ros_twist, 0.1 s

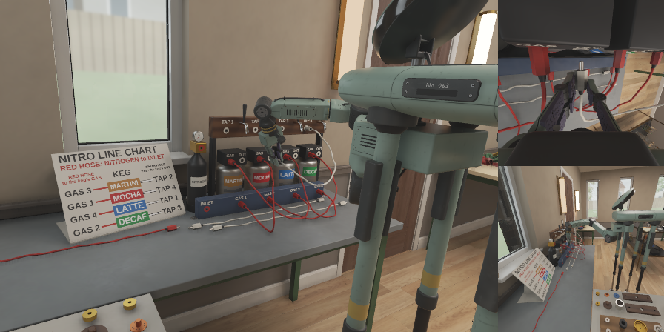R 771 -76 958, 15 -44 -89, 0 -90 44, 19. Base. Camera -318 703 1271, 83 -49 -25, -50 -87 5

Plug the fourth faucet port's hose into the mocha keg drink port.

twist: {linear: {x: 0.021, y: 0.003, z: -0.001}, angular: {x: 0.00, y: 0.00, z: 0.00}}
gripper: {position: 0.000}
cmd_vel: {linear: {x: 0.000, y: 0.000}, angular: {z: 0.00}}
